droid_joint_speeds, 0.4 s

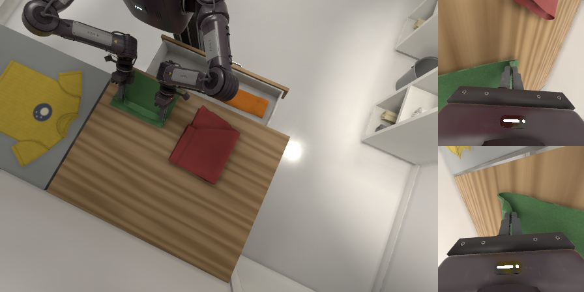R joints 99 5 -135 125 -75 -56 128, 411 -88 881, 71 -1 -71, -71 1 -71, 3. L joints 94 34 -132 129 -48 -65 81, 429 133 881, 70 -1 -71, 71 0 70, 4. Torso joints 753. Base. Camera 651 517 2011, -18 -8 -98, -41 91 0

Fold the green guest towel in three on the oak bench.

[0.03, 0.00, 0.06, 0.08, -0.12, 0.05, 0.11, 0.74, -0.07, 0.08, 0.17, 0.07, -0.27, -0.01, 0.11, 0.72, 0.000, 0.000, 0.000, 0.000]
